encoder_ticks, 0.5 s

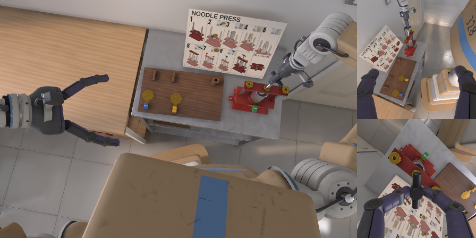R joints 103 65 -123 100 -68 2 20, 343 -459 1108, 1 1 -100, -24 97 1, 15, tips 0 -16 145, 0 15 146. L joints 100 53 -60 128 -59 34 -172, 289 96 1428, -3 -77 -64, -100 5 -1, 126, tips 0 75 146, 0 -74 147. Torso joints 755. Base. Camera 134 -27 1921, 19 -4 -98, -25 -97 0
3224,2786,648,3181,1276,2072,2272,15,0,-16,145,0,15,146,3191,2652,1360,3503,1373,2432,94,126,0,75,146,0,-74,147,755,0,0,2048

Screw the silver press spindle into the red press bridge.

3209,2785,646,3177,1291,2065,2269,1,0,8,133,0,-21,125,3191,2652,1360,3504,1373,2432,95,126,0,75,146,0,-74,147,755,0,0,2048
